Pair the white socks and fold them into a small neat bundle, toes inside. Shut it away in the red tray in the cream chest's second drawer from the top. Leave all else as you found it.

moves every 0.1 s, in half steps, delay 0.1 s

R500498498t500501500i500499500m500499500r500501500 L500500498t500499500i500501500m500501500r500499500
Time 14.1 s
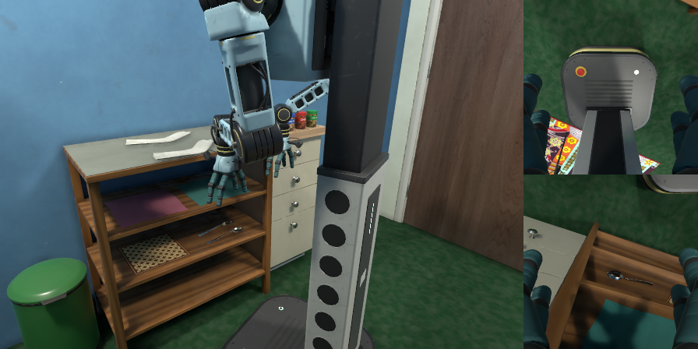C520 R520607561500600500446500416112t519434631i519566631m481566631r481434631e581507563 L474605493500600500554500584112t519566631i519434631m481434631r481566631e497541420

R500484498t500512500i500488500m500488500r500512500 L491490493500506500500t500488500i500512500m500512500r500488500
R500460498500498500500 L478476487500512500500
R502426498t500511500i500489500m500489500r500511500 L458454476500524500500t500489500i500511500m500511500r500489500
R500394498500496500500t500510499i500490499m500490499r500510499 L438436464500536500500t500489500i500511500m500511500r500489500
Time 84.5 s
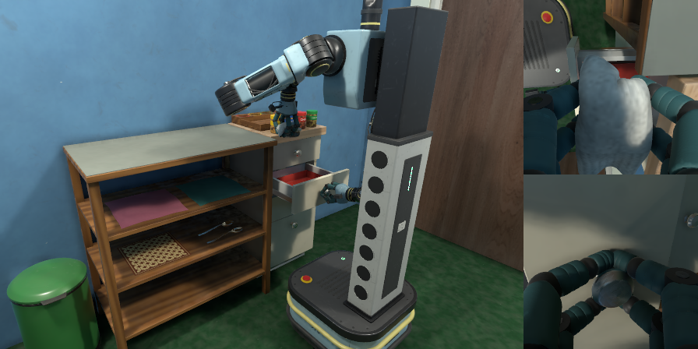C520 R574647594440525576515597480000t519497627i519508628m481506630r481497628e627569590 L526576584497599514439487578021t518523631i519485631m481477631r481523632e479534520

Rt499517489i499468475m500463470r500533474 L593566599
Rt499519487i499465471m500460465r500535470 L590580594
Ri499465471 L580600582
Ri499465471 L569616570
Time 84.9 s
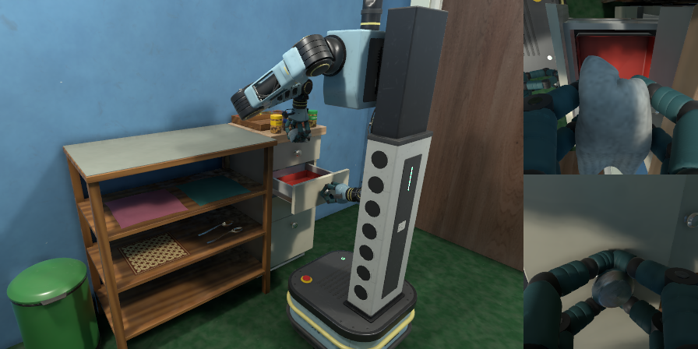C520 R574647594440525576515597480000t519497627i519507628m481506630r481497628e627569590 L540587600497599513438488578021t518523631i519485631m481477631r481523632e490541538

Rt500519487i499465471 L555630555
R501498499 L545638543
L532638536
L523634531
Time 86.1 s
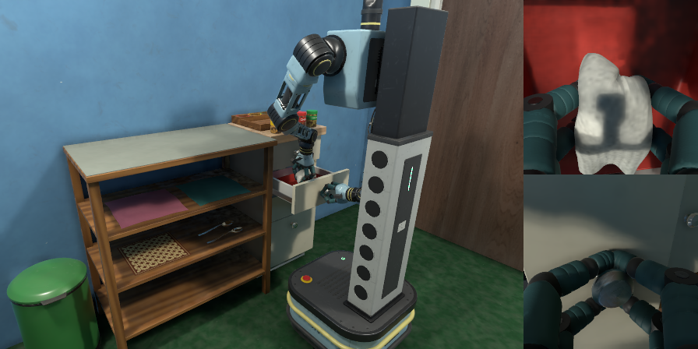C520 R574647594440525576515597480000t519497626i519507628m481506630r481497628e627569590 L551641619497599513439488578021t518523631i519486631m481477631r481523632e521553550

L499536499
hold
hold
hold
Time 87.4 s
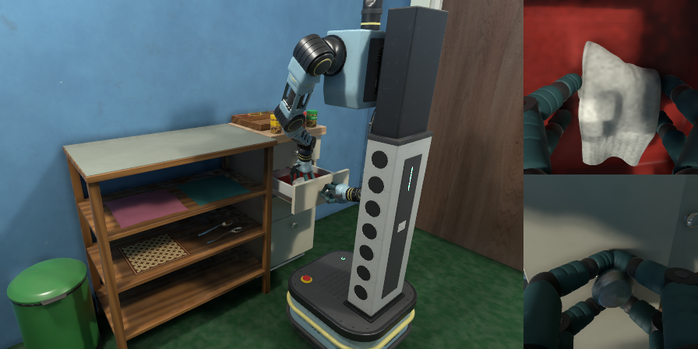C520 R574647594440525576515597480000t519497626i519507628m481506630r481497628e627569590 L550648619497599514439487578068t518549631i519466633m481453632r481547632e526553551

Li500483498
Li500483497
Li500484496
Li500487496
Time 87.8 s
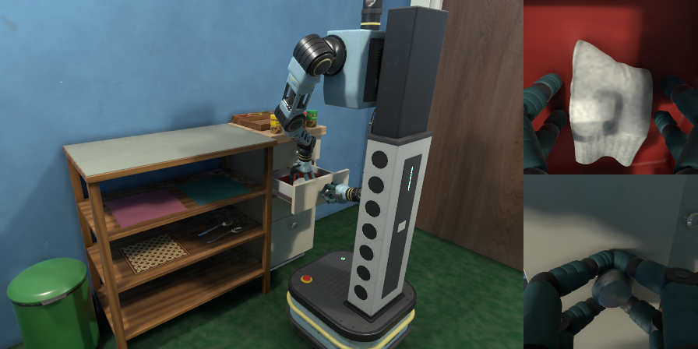C520 R574647594440525576515597480000t519497626i519507628m481506630r481497628e627569590 L550648619497599514439487578085t518550631i519448631m481450631r481550631e526553551

Li500498499
Li500506501
Li500509502
L501488499
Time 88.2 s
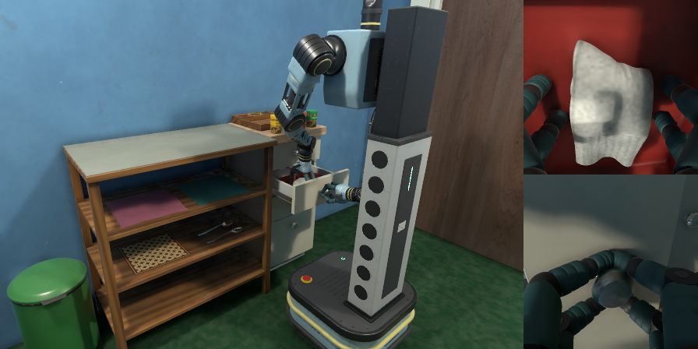C520 R574647594440525576515597480000t519497626i519507628m481506630r481497628e627569590 L550648619497599514439487578089t518550631i519444630m481450631r481550631e526553551

L503468497i500504501
L505444493
L509428486
Ri499465472 L518418473i500501500
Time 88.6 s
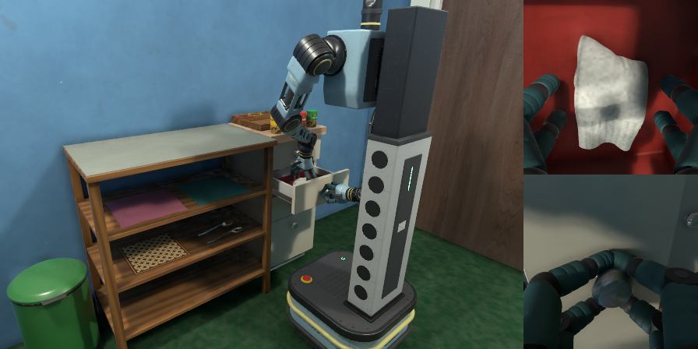C520 R574647594440525576515597480000t519497626i519507628m481506630r481497628e627569590 L551643619497599514439487578084t518550631i519449631m481450631r481550631e523553550

Ri499465472 L530414459
Ri499465472 L535410452
Ri499465471 L533402453
Ri499465471 L526402463
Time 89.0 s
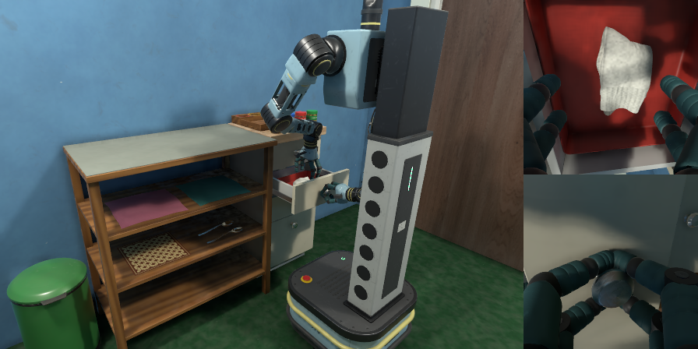C520 R574647594440525576515597480000t519497626i519507628m481506630r481497628e627569590 L555629613497599515439487578084t518550631i519450631m481450631r481550631e514553546

Ri499465472 L520410474
Ri499465472 L512432484
Ri499465471
Ri499465471 L503480494
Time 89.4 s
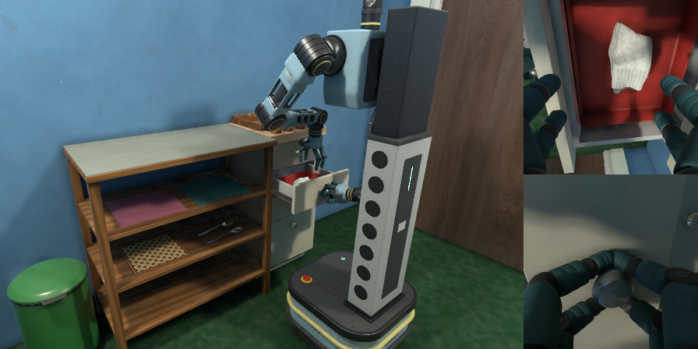C520 R574647594440525576515597480000t519497626i519507628m481506630r481497628e627569590 L558616609497599515439487578084t518550631i519450631m481450631r481550631e509551545

Ri499465471
Ri499465472
Ri499465472 L501500499
R500498500i499465472 L501496499
R492498510i499465471 L500480497
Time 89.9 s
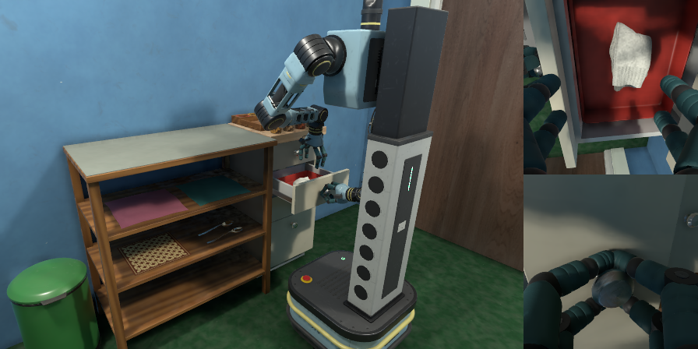C520 R574647594440525576515597480000t519497626i519507628m481506630r481497628e627569590 L558614608497599514439487578084t518550631i519450631m481450631r481550631e508551545

R485498522t499517489i499467475m500463469r500533473 L500456494
R471498540t499513493i499473482m500468477r500528481 L495430491
R459498553t499516490i499470477m500465472r500531476 L489410485
R452498566t500518488i499467473m500462468r500534472 L474404475
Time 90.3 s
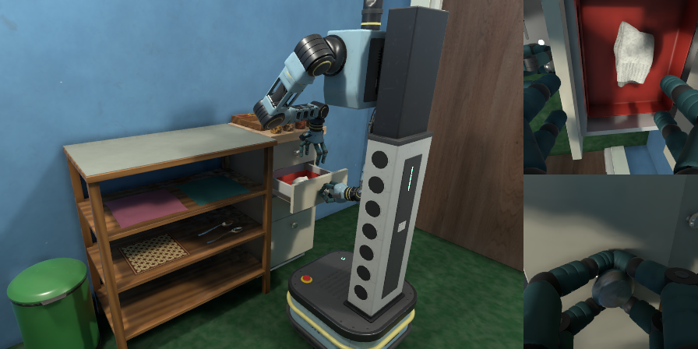C520 R572647597440525576515597480000t519497627i519507628m481506630r481497628e626569591 L558609608497599514439487578084t518550631i519450631m481450631r481550631e506550545

R444498572t500520486i499465471m500460465r500535470 L461408463
R444498575i499465471 L443420452
R443498577i499465472 L432432446
R441498575t499517489i499467475m500463469r500533473 L423438443
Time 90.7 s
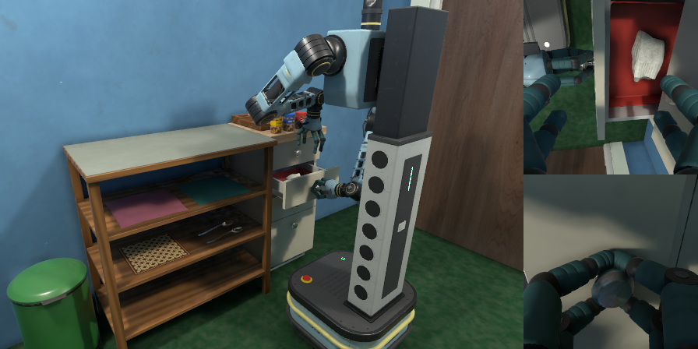C520 R564647607440525576515597480000t519497626i519507628m481506630r481497628e623568596 L553594603497599515439487578084t518550631i519450631m481450631r481550631e499546543

R443498574i500468476m500463470r500532474 L421442440
R444498572 L419442438
R447498570t499512493i500474483m500469478r500527482 L421442440
R453498559i500476484m500470479r500526483 L421442440
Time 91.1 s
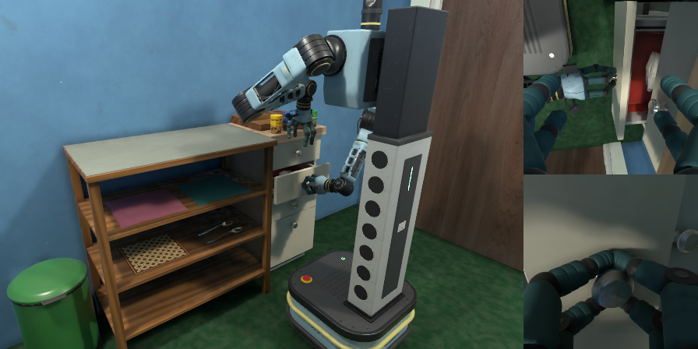C520 R554647619440525576515597480000t519497626i519507628m481506630r481497628e618566599 L540584594497599515439487578084t518550631i519450631m481450631r481550631e488542533

R461498549 L424444440
R470498538 L433452447
R476496530 L447462456
R479496527t500515491i500472480m500466475r500529479 L466476471
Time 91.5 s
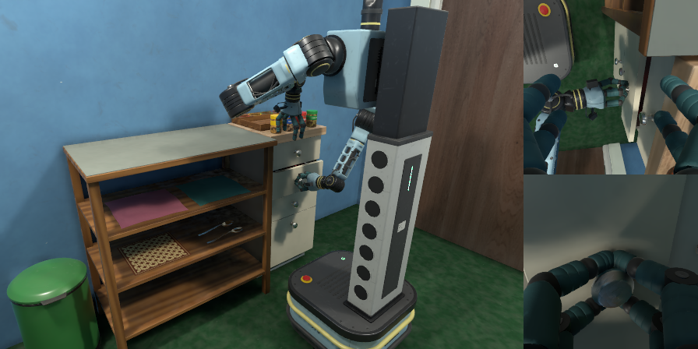C520 R547647628440525576515597480000t519497627i519507628m481506630r481497628e614565600 L528575584497599515439487578084t518550631i519450631m481450631r481550631e479535521

R482498525t500517489i500468476m500463470r500532474
R482498522t499519488i500467474m500462468r500534472
R487498515t499520486i500465471m500460465r500535469
R489496512i500465472r500535470
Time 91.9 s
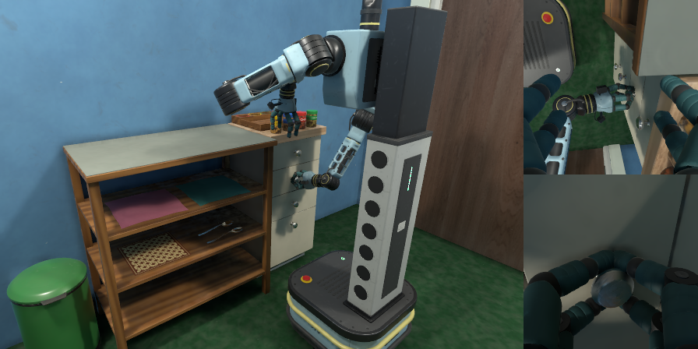C520 R544647633440525576515597480000t519497627i519507628m481506630r481497628e611565599 L524572581497599514439487578084t518550631i519450631m481450631r481550631e477533516

Rt499519487
hold
hold
Rt500494504i500500501m500497499r500498502
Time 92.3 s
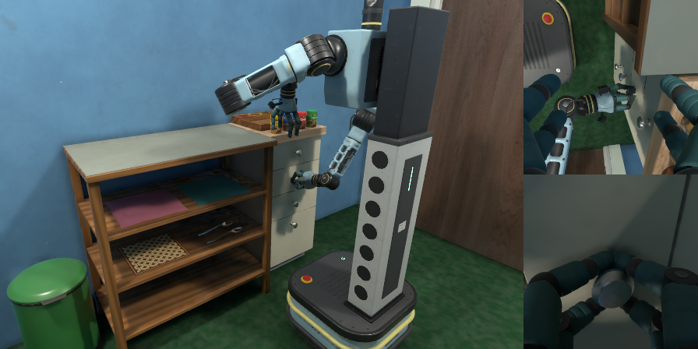C520 R544647633439526575516597480000t519497626i519507628m481506630r481497627e611565599 L524572581497599514439487578084t518550631i519450631m481450631r481550631e477533516

Rt500506498i500483491m500479488r500515492
Rt500516490i500468477m500465473r500529478
Rt499520486i500462469m500459465r500534471
L496500504
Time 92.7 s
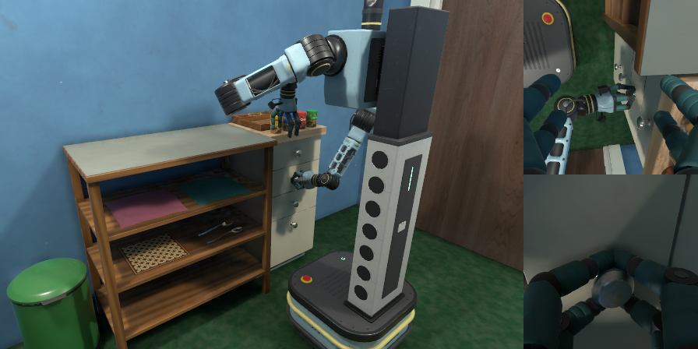C520 R544647633440526576516597480000t519497627i519507629m481507630r481497627e611565599 L524572581497599514439487578084t518550631i519450631m481450631r481550631e477533516

Rr500534471
hold
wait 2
R494496508t500508496i500479487m500477486r500518489
R494496505t500495503i500501501m500501500r500496502
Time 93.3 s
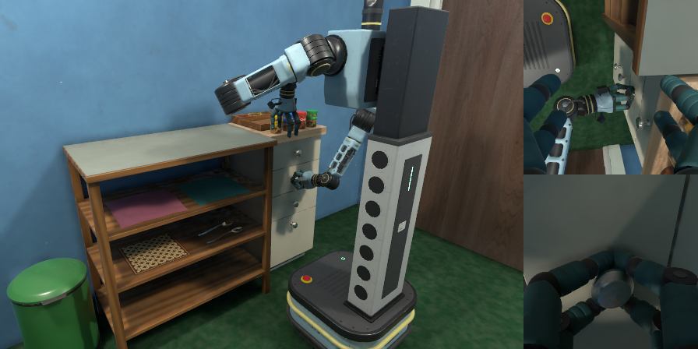C520 R544647633440526575516596479000t519497626i519507629m481507630r481497627e611565599 L523572581497599514439487578084t518550631i519450631m481450631r481550631e477533516

R497496503t500482504i500515502m500515501r500482503
R499496501t499472504i500521502m500522501r500475504
R500496500t499467504i500519501r500471504
Rt499466504r500470504
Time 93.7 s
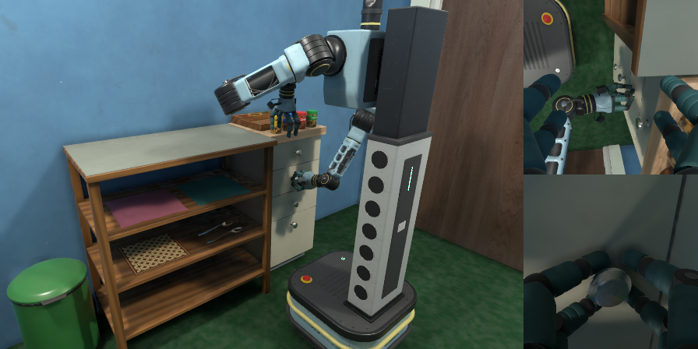C520 R544647632440526576516597479017t519488627i519521631m481521631r481489628e611565599 L523572581497599514439487578084t518550631i519450631m481450631r481550631e477533516

Rt499469503i500505500r500472503
R495494510t500473502r500475502
Rt500476502r500478501
R494496511
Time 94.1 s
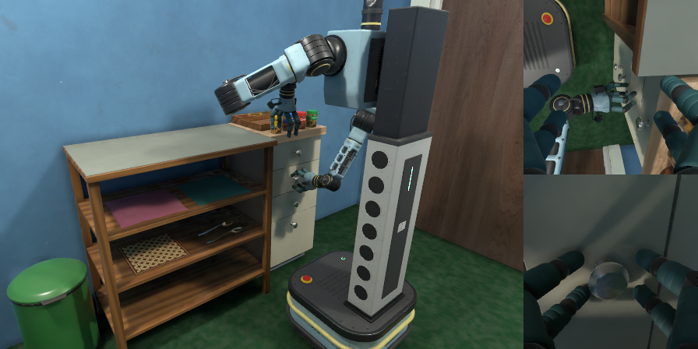C520 R545647631440525576515597480043t518469629i519529631m481529631r481471630e611565598 L523572581497599514439487578084t518550631i519450631m481450631r481550631e477533516

R498496504t500497502i500495499m500495499r500500501
R506496495t500512499i500481495m500480495r500521497
R513496485t500525494i500465486m500465486r500539488
R523498471t500531489i500462479m500462479r500544479
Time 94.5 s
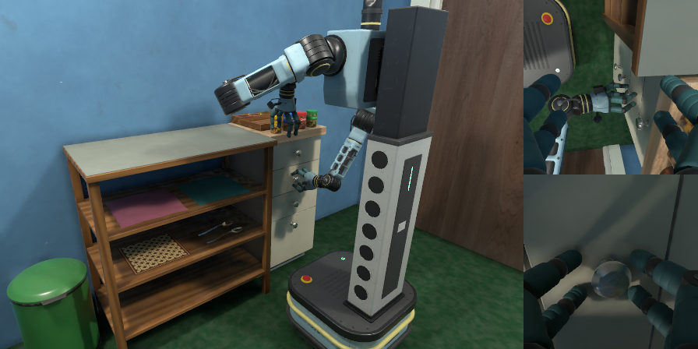C520 R545646631440524577514597481031t518472630i519519629m481519629r481475630e611565598 L523572581497599514439487578084t518550631i519450631m481450631r481550631e477533516

R535494458t500494502i500516503m500516504r500489503e525502518
R545488440t500484505i500522504m500524505r500479505
R563480418t500481505i500524504m500526505r500475506 L504498496
R568476417t500492502i500512502m500513502r500487503
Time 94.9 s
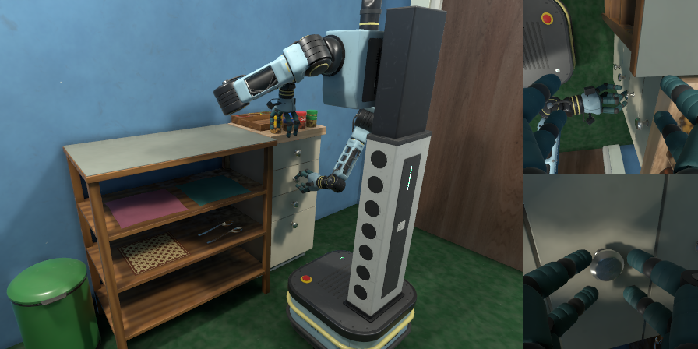C520 R550645624440525576515597480036t519473631i519526631m481524630r481476630e615565601 L523572581497599514439487578084t518550631i519450631m481450631r481550631e477533516

R562478425t500499500i500501500m500502500r500498500
R551480437t500503499i500496499m500497499
R535486458r500503499
Ri500497500m500498500
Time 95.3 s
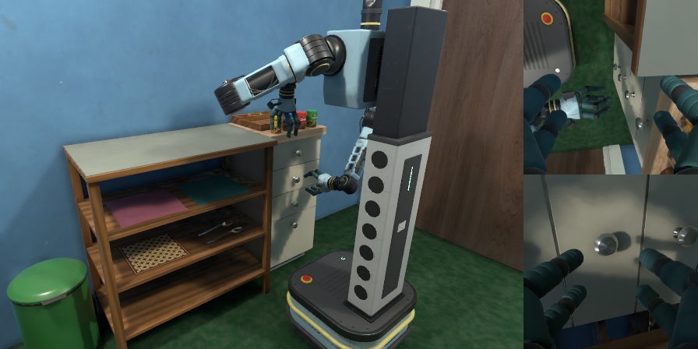C520 R559642613440525576515597480045t519470631i519531631m481531631r481469631e622566603 L523573581497599514439487578084t518550631i519450631m481450631r481550631e477533516

R509496489
Rr500501500
hold
hold
